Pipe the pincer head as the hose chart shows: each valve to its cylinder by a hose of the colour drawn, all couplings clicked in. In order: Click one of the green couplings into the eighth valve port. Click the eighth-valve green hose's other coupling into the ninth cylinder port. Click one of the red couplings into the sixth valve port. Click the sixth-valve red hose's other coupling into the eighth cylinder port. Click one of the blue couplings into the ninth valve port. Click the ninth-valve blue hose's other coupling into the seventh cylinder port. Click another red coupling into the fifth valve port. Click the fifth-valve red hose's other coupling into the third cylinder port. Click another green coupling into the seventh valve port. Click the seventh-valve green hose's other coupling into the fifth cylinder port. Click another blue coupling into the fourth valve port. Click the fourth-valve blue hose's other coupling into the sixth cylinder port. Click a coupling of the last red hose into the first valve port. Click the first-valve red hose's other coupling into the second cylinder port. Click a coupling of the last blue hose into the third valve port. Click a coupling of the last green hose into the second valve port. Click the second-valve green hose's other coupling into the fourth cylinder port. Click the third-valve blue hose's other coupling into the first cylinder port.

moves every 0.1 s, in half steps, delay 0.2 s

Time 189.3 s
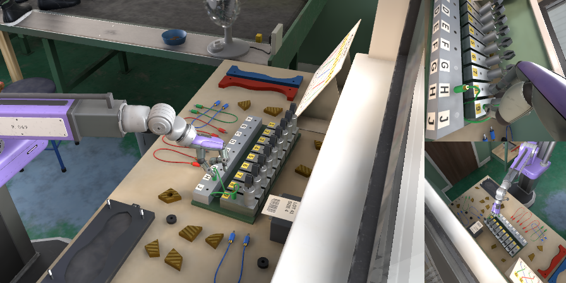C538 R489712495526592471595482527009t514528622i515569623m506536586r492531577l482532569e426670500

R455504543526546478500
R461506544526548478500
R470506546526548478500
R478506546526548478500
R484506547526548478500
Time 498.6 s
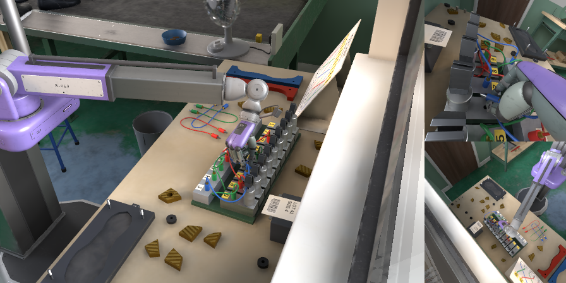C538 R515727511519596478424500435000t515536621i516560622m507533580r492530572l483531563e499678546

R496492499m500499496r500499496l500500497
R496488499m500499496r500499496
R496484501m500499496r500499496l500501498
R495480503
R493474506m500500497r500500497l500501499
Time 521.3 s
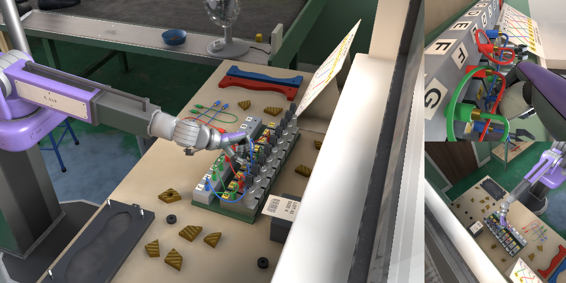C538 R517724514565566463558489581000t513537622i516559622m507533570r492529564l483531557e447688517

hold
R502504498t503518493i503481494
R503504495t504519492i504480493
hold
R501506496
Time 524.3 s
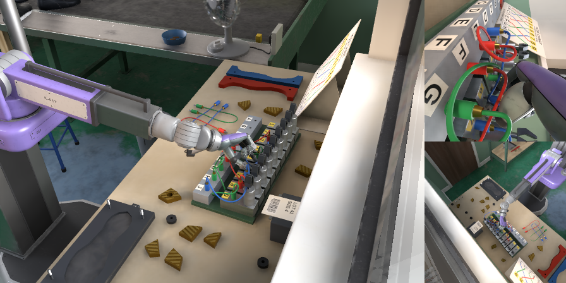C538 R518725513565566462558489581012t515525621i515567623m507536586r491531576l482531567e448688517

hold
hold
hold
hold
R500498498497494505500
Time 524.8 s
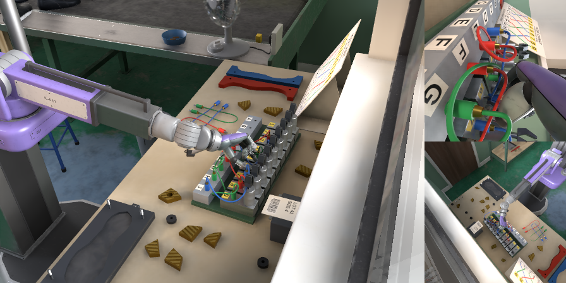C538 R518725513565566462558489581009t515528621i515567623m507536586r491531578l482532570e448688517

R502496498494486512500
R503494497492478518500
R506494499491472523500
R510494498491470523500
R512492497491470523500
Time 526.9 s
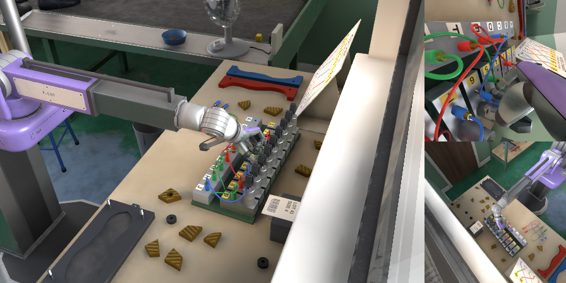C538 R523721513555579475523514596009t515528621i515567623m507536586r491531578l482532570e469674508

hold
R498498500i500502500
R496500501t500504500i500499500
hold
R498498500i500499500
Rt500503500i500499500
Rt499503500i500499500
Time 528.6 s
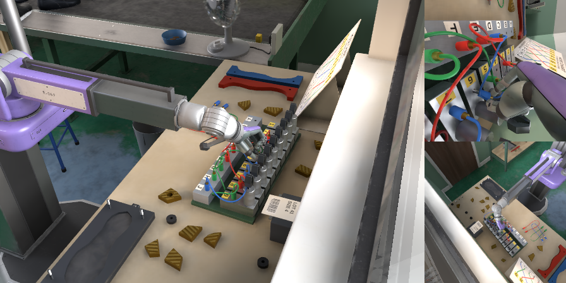C538 R524721513556579475523514596000t516539622i516559622m507537587r491531578l482532570e468674508

Ri499504501
Rt500504500i500502501
Ri500499500
Ri501496499
Ri500495499
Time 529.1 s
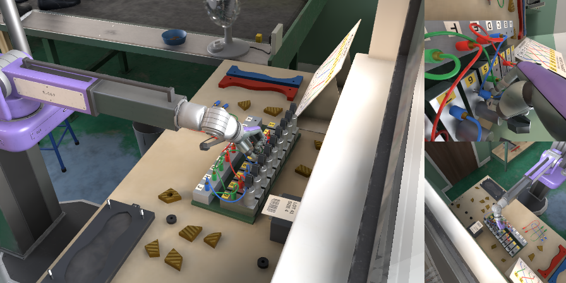C538 R524721513556579475523514596000t515540623i516564622m507537587r491531578l482532570e468674508

hold
Ri499503501
Rt499507499i499503501
Ri500501500
Rt499508498i500496499
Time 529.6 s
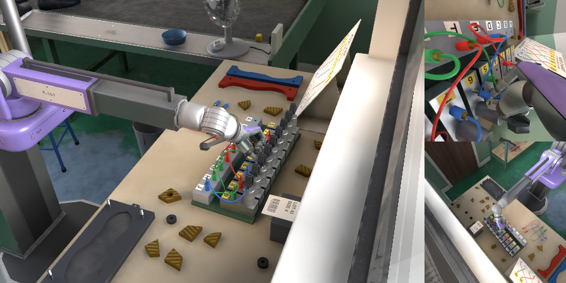C538 R524721513556579475523514596000t516540624i516562622m507537587r491531578l482532570e468674508

Ri500497500
Ri500502501
hold
Ri500499500
Ri501496499m500498499
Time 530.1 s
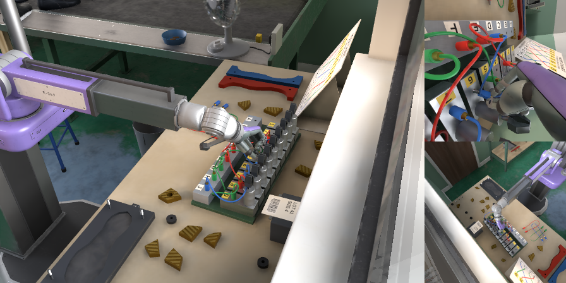C538 R524721513556579475523514596000t516542624i516563622m506538588r491531578l482532570e468674508

hold
Rt499505498i500497499
Rt499503498i499504501
Ri499506501
Rt499502499i499505501
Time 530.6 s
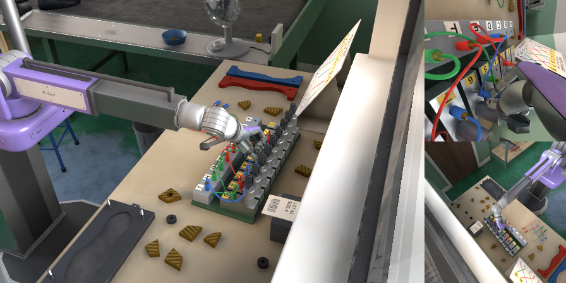C538 R524721513556579475523514596000t516542624i516559621m506538587r491531578l482532570e468674508

Rt499502499i500499500
Rt499502499i501496499m500499500
Ri501495499
Rt499502499
Ri499503501
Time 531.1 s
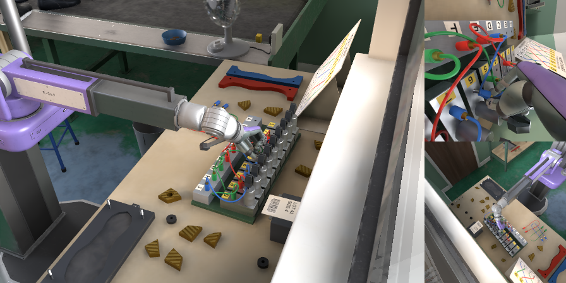C538 R524721513556579475523514596000t516541623i516561622m506537587r491531578l482532570e468674508

hold
Rt499501499
Ri500498500
Ri500496499
Ri501495499
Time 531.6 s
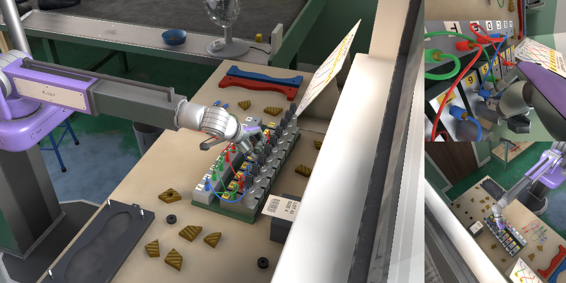C538 R524721513556579475523514596000t516540623i516563622m506537587r491531578l482532570e468674508

Rt499501499
Rt499500500i499503501
Ri499504501
Ri500502501
Ri501497499
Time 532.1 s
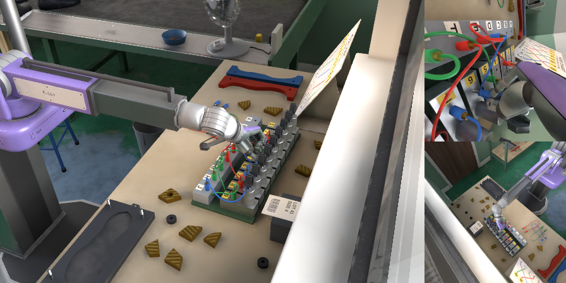C538 R524721513556579475523514596000t515539622i516560622m506537587r491531578l482532570e468674508

Ri501496499
hold
Ri499505501
hold
hold
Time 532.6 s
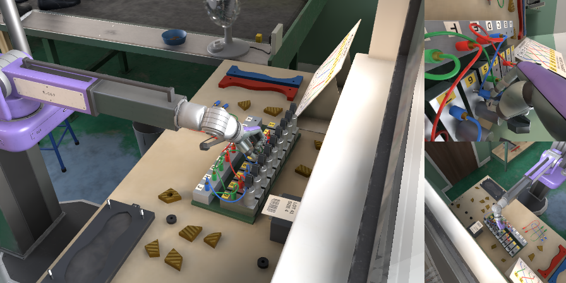C538 R524721513556579475523514596000t515539623i517559621m506537587r491531578l482532570e468674508

Ri500501500
Ri500499500
hold
Ri499500500
Ri500498499
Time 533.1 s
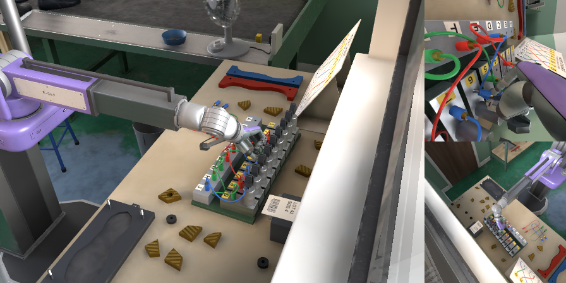C538 R524721513556579475523514596000t515539623i516563622m506537587r491531578l482532570e468674508

Ri501496499
Ri500499500
Ri500504501
Ri499504501
Ri500499500
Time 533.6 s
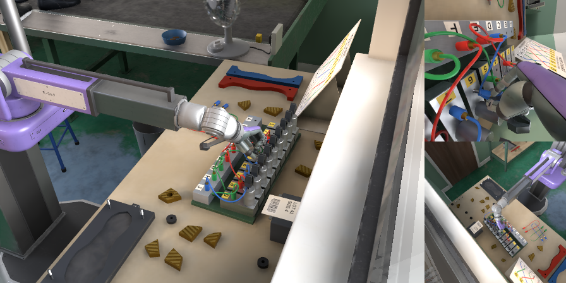C538 R524721513556579475523514596000t515539623i516561622m506537587r491531578l482532570e468674508

Ri501496499
Ri501495499
hold
Ri499504501
Ri499504501
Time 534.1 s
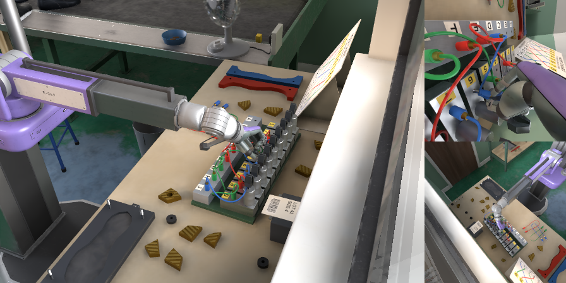C538 R524721513556579475523514596000t515539623i516560622m506537587r491531578l482532570e468674508

hold
Ri500498499
Ri501496499
Ri500499500
Ri500504501
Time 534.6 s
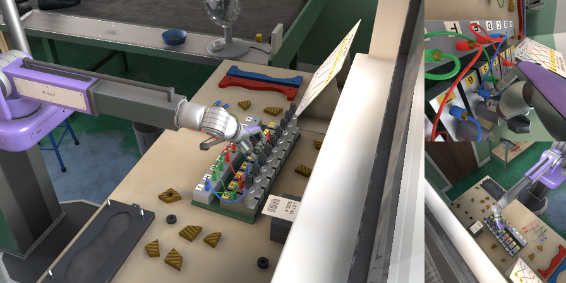C538 R524721513556579475523514596000t515539623i516562622m506537587r491531578l482532570e468674508

Ri499504501
Ri500499500
Ri501496499
Ri501495499
hold
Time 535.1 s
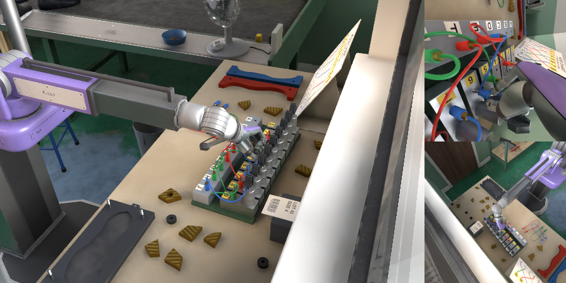C538 R524721513556579475523514596000t515539623i516563622m506537587r491531578l482532570e468674508

Ri499503501
Ri499504501
hold
Ri500498500
Ri501496499
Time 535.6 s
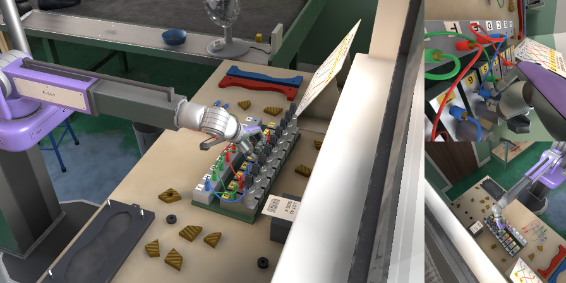C538 R524721513556579475523514596000t515539623i516563622m506537587r491531578l482532570e468674508

Ri501495499
hold
Ri499504501
hold
Ri499503500
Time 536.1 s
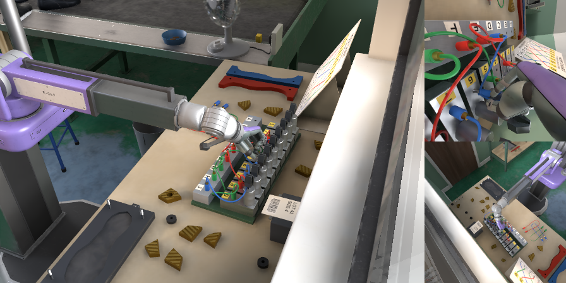C538 R524721513556579475523514596000t515539623i517558621m506537587r491531578l482532570e468674508

Ri501497499
Ri500499500
Ri500503501
Ri499504501
Ri500499500
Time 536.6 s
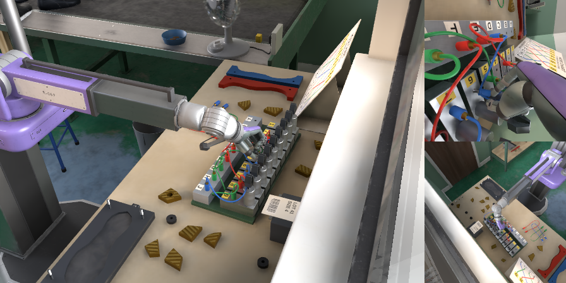C538 R524721513556579475523514596000t515539623i516561622m506537587r491531578l482532570e468674508

Ri501496499
Ri501495499
hold
Rt500493500i499504501
Rt500489499i499508501
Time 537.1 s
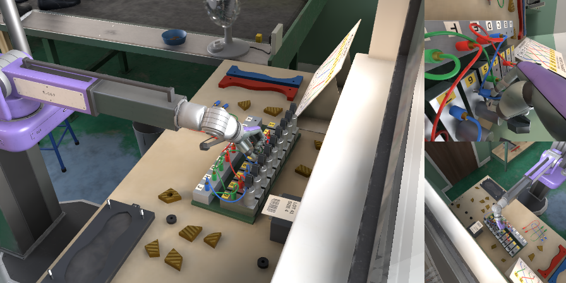C538 R524721513556579475523514596000t515539623i517559622m506537587r491531578l482532570e468674508

Rt500489499i499507501
Rt499491499
Rt500496500
Rt500499500
Rt500501500
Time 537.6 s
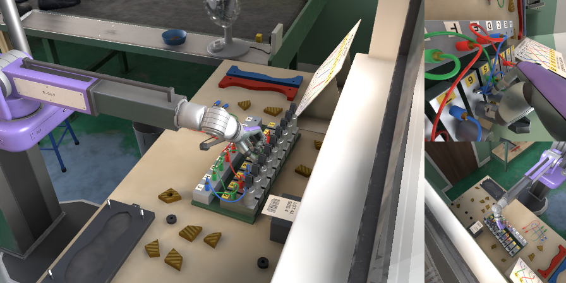C538 R524721513556579475523514596009t515527621i515567623m506536587r491531578l482532570e469674508

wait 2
R496494501504508499500t500501500
R494492501510518498500t500502500i500499500m500500499
R492490502516528498500t501507498i501494499m500499497r500499497l501500498
R494492501520536499500t500502501i500499500m500499500r500500499l501500500
R496492501522542499500t500499500i500501500m500500501
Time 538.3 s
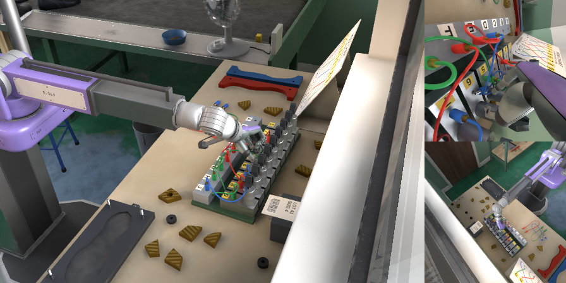C538 R523720513554580474534508594006t515530621i516565623m506536586r491531578l482532570e466674509

R496494501522544499500t500502500i500498500m500500499r500500499l501500500
R494494499522544497500t499500500i499501500m500501501r500500501l500500501
R494494499522544497500t500502501i500498500
R496494499522542497500t500502500i500499500m500500501r499500500
R496494499522542499500t501508498i501493499m500499498r500499497l501500499
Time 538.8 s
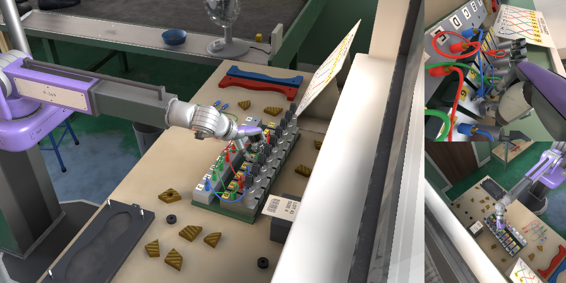C538 R522720513544585472566491575004t515531622i515564623m506536587r491531578l482532570e460676514

R496494499522544499500t500501500i500499500m500499500r500500499l500501501
R496494499522544499500i500501500m500500501
R496494499522542497500t499496501m500501501
R496496499522542497500
R496496499522544499500
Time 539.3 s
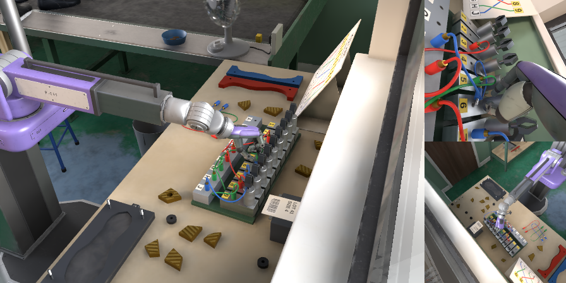C538 R521719513533591475590477538001t515533622i516562622m506536587r491531578l481533570e457677519

R497496497522544499500
R497496497522544499500
R496498499522544499500
R496498499522544499500
R495498497522544497500
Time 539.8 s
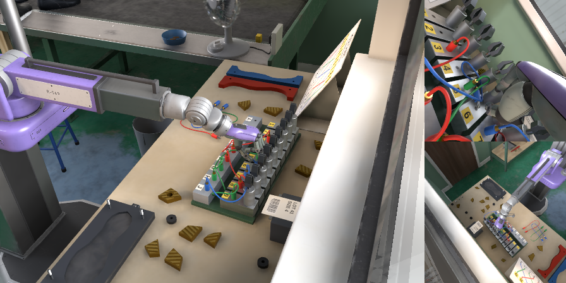C538 R520719513526595483596474497002t515532622i516563622m506537587r491531578l481533570e456677525

R495498497522544497500
R495498497522544499500
R497498497522544499500
R497498495522544499500
R495500497522544499500
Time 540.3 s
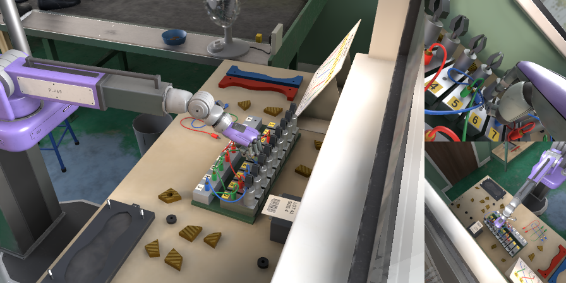C538 R520719513522597493587477457002t515532622i516563622m506537587r491531578l481533570e458676531

R495500497522544499500
R495500497522542499500
R495500497522542499500
R495502497522542499500
R495504497522542499500
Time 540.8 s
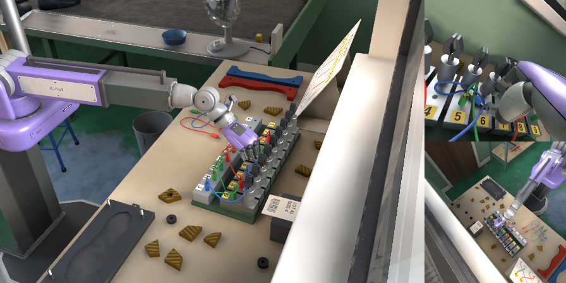C538 R519720512522597503567487427002t515532622i516563622m506537587r491531578l481533570e462674534

R495502497518534500500
R498502498515526501500
R498502498510518500500
R498502498506512501500
R498500498502506500500
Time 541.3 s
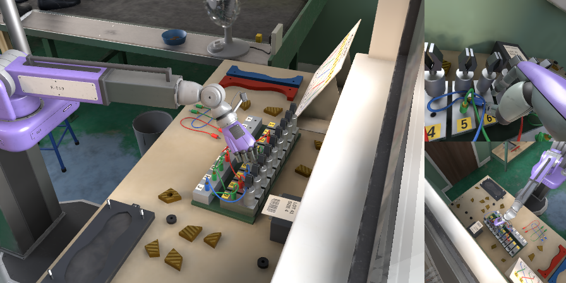C538 R519721512525596511544499410002t515532622i516563622m506537587r491531578l481533570e466673535

R498498500500502500500
hold
hold
R498498498
hold
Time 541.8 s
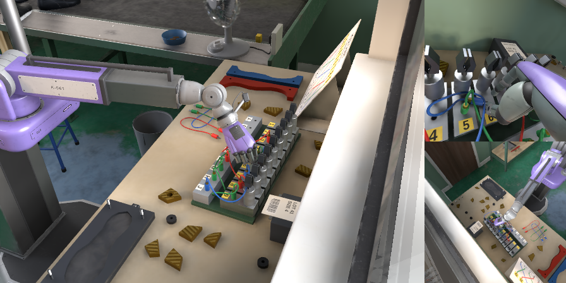C538 R519721512525596511542500409002t515532622i516563622m506537587r491531578l481533570e466673536

hold
hold
R497496497
hold
hold
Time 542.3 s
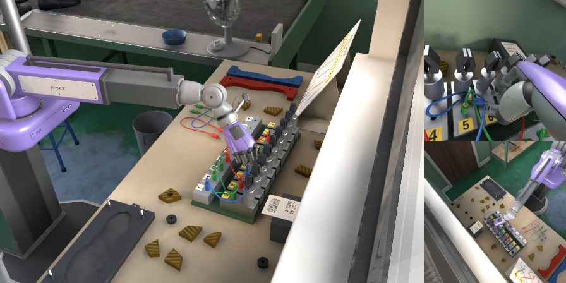C538 R519721512525596511542500409002t515532622i516563622m506537587r491531578l481533570e466673535

R498498500
hold
R496502499498494498500t500501500
R493506495493484495500
R492512494490476494500i500499500
R495518497490474494500
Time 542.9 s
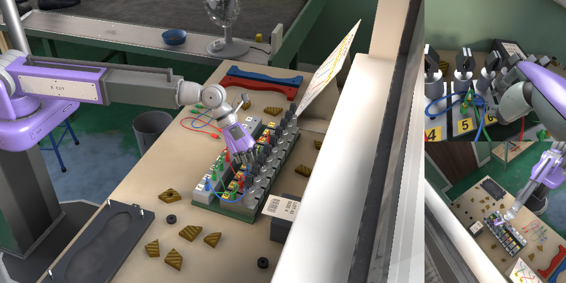C538 R518722512525596510546497411002t515533622i516563622m506537587r491531578l481533570e465674535

R500520500493480495500
R503520503l501500500
R505518505
R504516507
R503512505
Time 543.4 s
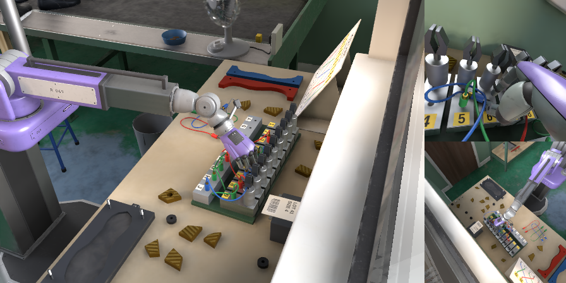C538 R519726512527596508558491419001t515533622i516562622m506537587r491532579l482533570e462679534

R501510504t500501501i500498500
Rt501503501i501495499r500499499
hold
Rt500504500i500496499
Rt500504500i500498499
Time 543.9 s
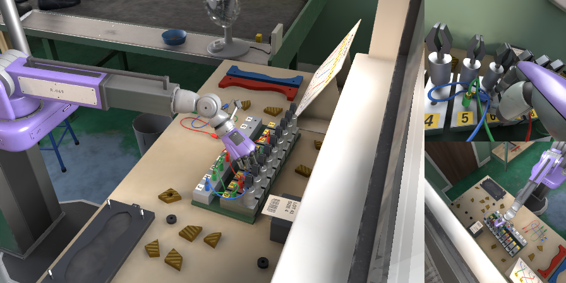C538 R519726513527596508558491419000t515537622i517558621m506537587r491532579l482532570e463680534

Rt500504500
Rt500499500i500503501
Rt500503498i500498500m500499499r500499498l501500499
Rt501506497i501495499m500498496r501499496l501499496
Rt500507497i501493498
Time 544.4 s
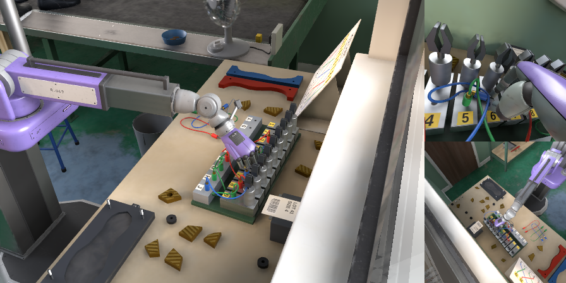C538 R519727513527596509558491419000t516539621i517558621m506537587r491532579l482532570e463680534

Rt500509497i501492497m500498496r500499496l502499496
Rt500506499i501495499m500498496r500499496l501499496
Rm500498496r500499496
Rm500498496r500499496l500500497
Rt500507498i501494498m501499496r500499496l500500498
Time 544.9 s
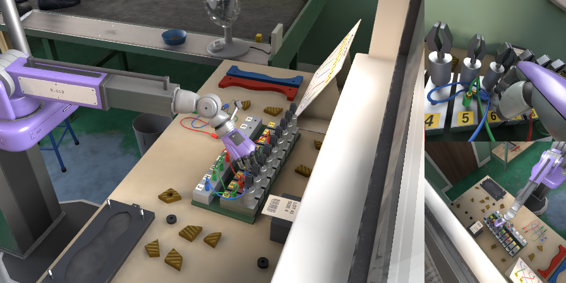C538 R519727513527596508558491419000t516541621i517556621m506534582r491532575l483531564e463680534

Ri500494498m501499496r500499496l500500498
R500504500
R500500500i501494498m500499496r501499496
R498496500t500506498m500499496r501499496
R496496499
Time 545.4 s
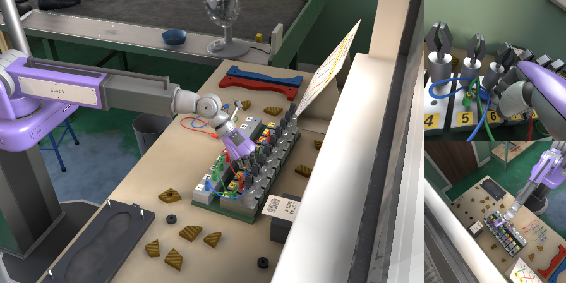C538 R520726512527596509558491419000t516543621i517552620m507534579r491531572l483531561e463680534

R491496496t500507498i500496499m500499496r500499496l500500499
R488496492t500508497i500494498m500499496r500499496l501500498
R488496492t499500501i499503501m500502510r500501508l499502510
R492498494t499503501i500499500
Ri501497499r500501507
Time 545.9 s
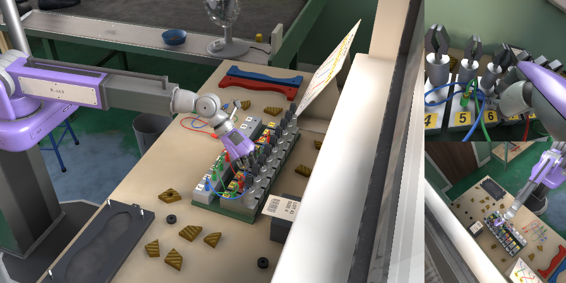C538 R518726512527596509558491419000t515542621i517554620m506534576r491530571l483531561e461679533

Rt499506499m500502507
Rt499507499
Ri500499500
R498498498t499497498i499503501m500501503
R498496498t499494498i499506501
R500494500503502495500t498491498i498507501
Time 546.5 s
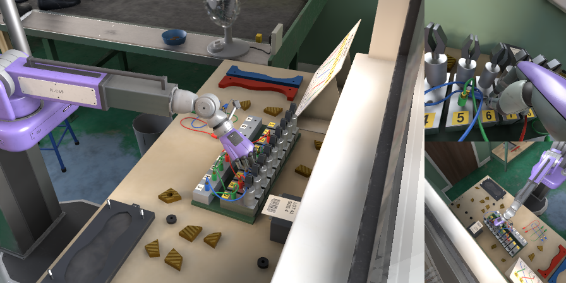C538 R518726511527596509558491419000t517542624i517554621m506536583r491531578l482533570e461679533

R506496501509510486500i499506501m500500502
R509500502515516476500t499496500m500500502
R505506503518518469500
R499512504516518472500
R497512505t500501500
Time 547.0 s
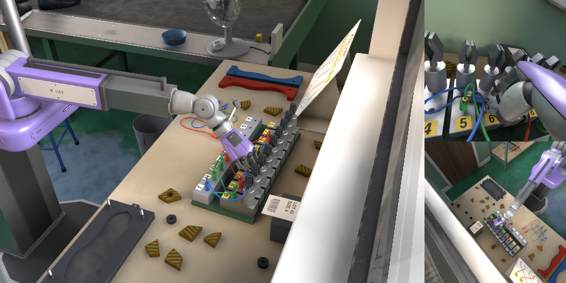C538 R520725512538592513550491414001t515533622i516562622m506536586r491532578l482533570e459682533

R497514507i500499500
R494514510503502497500t500502500
R489514515t500501500
R488514519t501505498i501495499m500499499r501498497l500500499
R488514521t500501500i500499500m500500501r501499498l500500501
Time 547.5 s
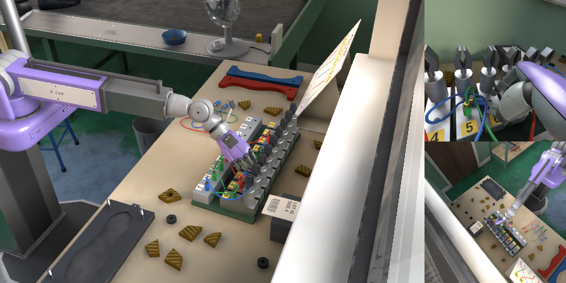C538 R519725513548587514544490411000t515534622i516561622m506536587r490534581l482533570e456683535

R490514519m500500501r501498497
R494502512r501498498l500500501
Rt499496501i500501500r500499498
R498500502t499495501r500499499
hold
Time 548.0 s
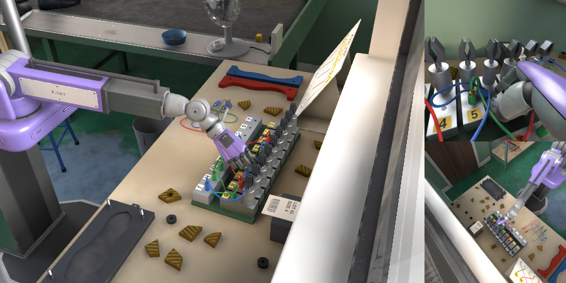C538 R517727517548586515544491410000t516538621i516560622m506536587r492532579l482533571e454685538

Rt498495502m500500499
Rt498493502i500502500
R500496498t498491502i499504501
R499494494i499503501
R500492492t497489502i499504501
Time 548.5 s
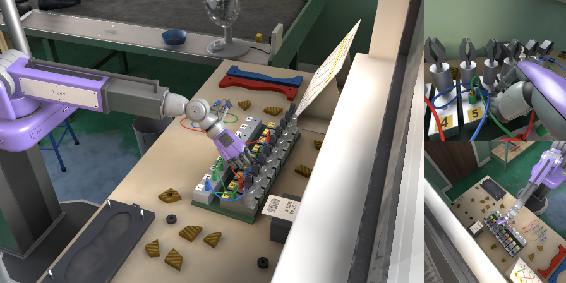C538 R517727517548586515543491410000t516536621i516562622m506536586r491532579l482532571e454685538

R502490491t500498500i500501500
R501492494t501501499
R499496496t501503499
hold
hold
